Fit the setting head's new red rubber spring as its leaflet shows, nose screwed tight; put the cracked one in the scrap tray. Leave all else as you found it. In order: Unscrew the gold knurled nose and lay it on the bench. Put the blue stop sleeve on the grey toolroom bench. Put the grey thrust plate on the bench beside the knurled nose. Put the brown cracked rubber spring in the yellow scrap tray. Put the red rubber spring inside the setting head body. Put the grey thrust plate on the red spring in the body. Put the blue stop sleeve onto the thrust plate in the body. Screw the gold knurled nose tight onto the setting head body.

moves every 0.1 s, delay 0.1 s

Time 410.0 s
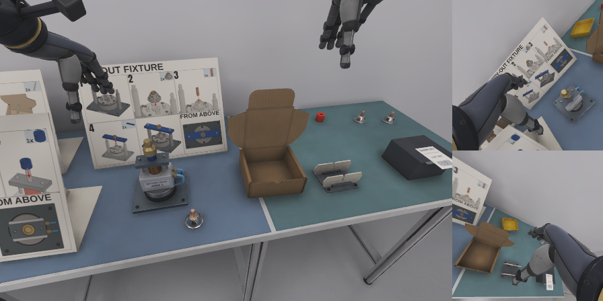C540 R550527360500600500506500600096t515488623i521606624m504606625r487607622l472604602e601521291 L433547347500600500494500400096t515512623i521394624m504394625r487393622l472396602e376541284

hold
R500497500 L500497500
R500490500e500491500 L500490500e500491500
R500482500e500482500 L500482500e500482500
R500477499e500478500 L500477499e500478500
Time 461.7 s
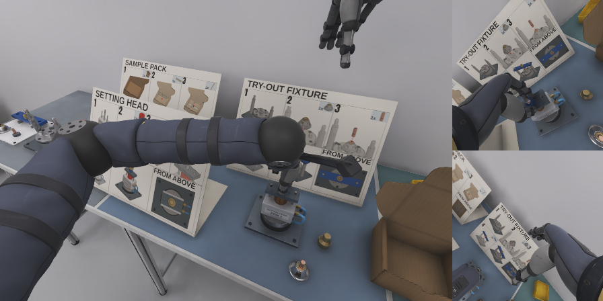C540 R550528360500600500506500600096t515488623i521606624m504606625r487607622l472604602e601521291 L532595336500600500457500409016t515471625i524440626m506439625r490460566l478461559e441555320

Lt501491498i499503499m500505498
Lt501491498i499504499r500500497
Lr500500497l500500498
Lt500491498l500500498
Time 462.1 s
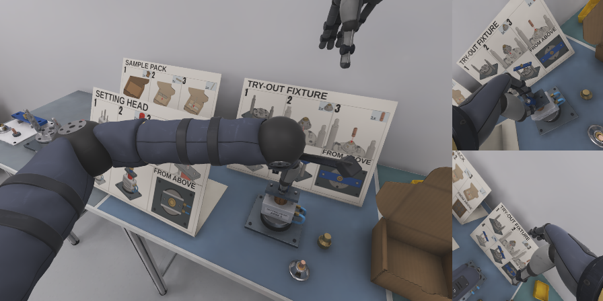C540 R550527360500600500506500600096t515488623i521606624m504606625r487607622l472604602e601521292 L532595336500600500457500409015t516469624i524439626m507439625r490460563l479460556e441555320

Lm499505498r500500497l500499498
L500499500i499505499m499506498l501499498
L500491500r500499497l500499498
L500483500t500490497l500499498
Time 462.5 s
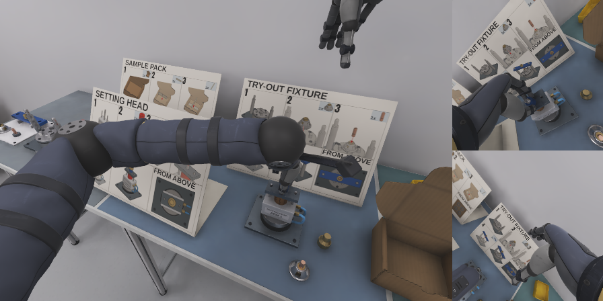C540 R550527360500600500506500600096t515488623i521606624m504606625r487607622l472604602e601521291 L532595336500600500457500409015t516469624i524440626m506440625r490460559l479460554e441555320

L500477499i499505498r500499498l500499498
L499475497t500489497
L493478486r500499499e496484499
L486485472
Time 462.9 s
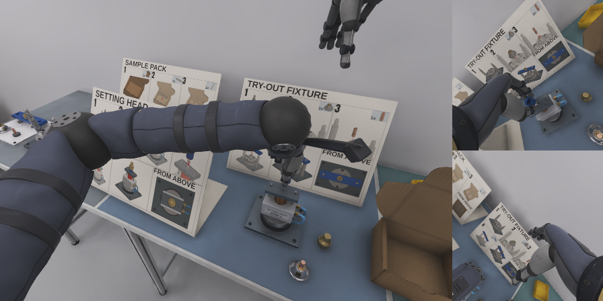C540 R550527360500600500506500600096t515488623i521606624m504606625r487607622l472604602e601521291 L532586336500600500458500409014t516469624i524440625m506440625r490459557l478458551e441550320

L482499463r499499499
L481515461t500488496m500506497r499499499
L485533469
L490545479
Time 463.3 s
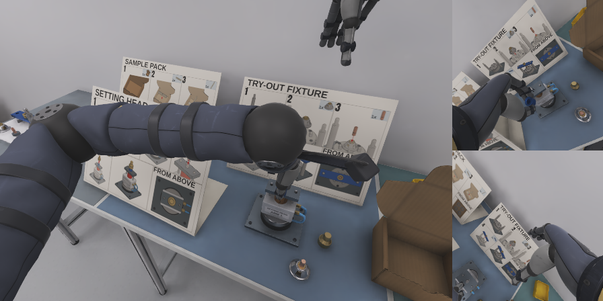C540 R550526360500600500506500600096t515488623i521606624m504606625r487607622l472604602e601521292 L525586320501600501457501409014t516469624i524440625m506440625r490458556l478458551e436550320

L493550485
L493551487e494527498
L495550489e496526497
L497547492e498526496
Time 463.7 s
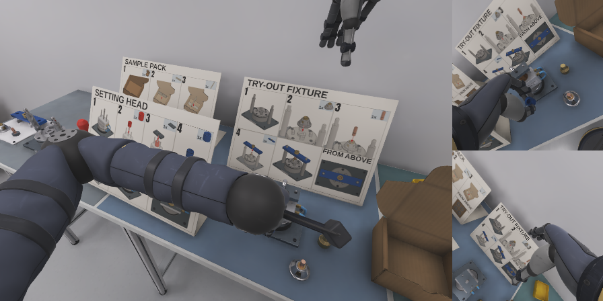C540 R550527360500600500506500600096t515488623i521606624m504606625r487607622l472604602e601521291 L521606314500600500458500409014t516469624i524440625m506440625r490457556l478458551e434560319

L498539496e499522496
L500528500
L500519500
L500512499
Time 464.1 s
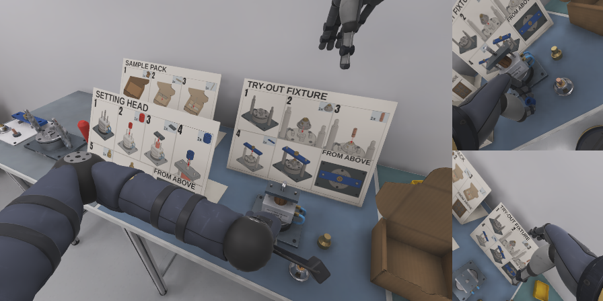C540 R550528360500600500506500600096t515488623i521606624m504606625r487607622l472604602e601521291 L521623312500600500458500409014t516469624i524440625m506440625r490457556l478458551e434570317

L500506500
hold
Lt499489497
hold
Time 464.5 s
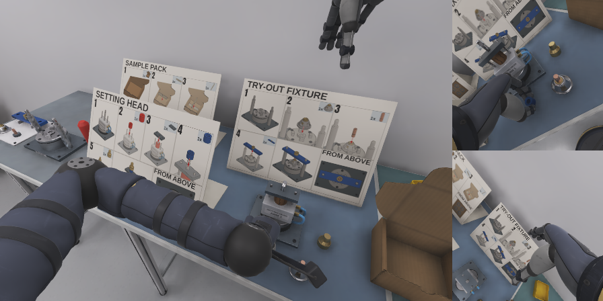C540 R550528360500600500506500600096t515488623i521606624m504606625r487607622l472604602e601521292 L521627312500600500457500410014t516469624i524440625m506440625r490457556l478458551e434573317

Lt499491498i499504499m500505498
Lt500497500i500501500m500502500
L500500500500501500500t500501500i500499500m500499500
L500500500500502500500t501502500i500498500m500498500
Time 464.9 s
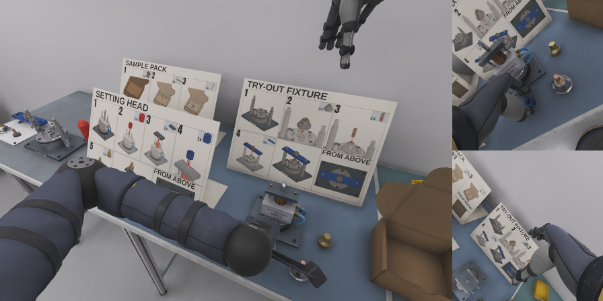C540 R550528360500600500506500600096t515488623i521606624m504606625r487607622l472604602e601521291 L521627312500600500457500409015t515470624i524440625m506440625r490457556l478458551e434573317

L500499500t500503500i500496500m500496500
L500495500t500504500i500495500m500495500
L500489500t500507500i500491500m500491500r500500503l500501501
L500480499t500505500r500501504l501502505
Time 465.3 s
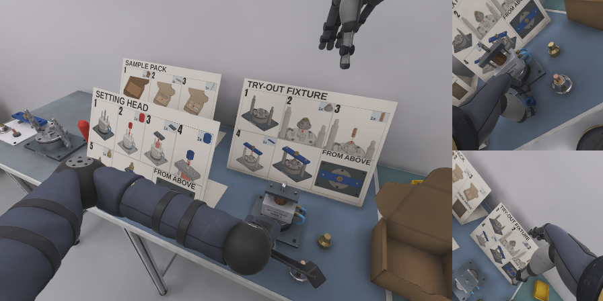C540 R550528360500600500506500600096t515488623i521606624m504606625r487607622l472604602e601521291 L521625312500600500456500410024t515474624i524435625m506435625r490457556l478458551e433571317

L500472500t500501500i500497500m500497500r500502507l500501504e500482504
L500463502t500507500i500492500m500492500r500501504l500501503e502476504
L502456504t500508500i500492500m500492500r500499503l500500502e502474504
L504454508m500492500r500500502e503474503
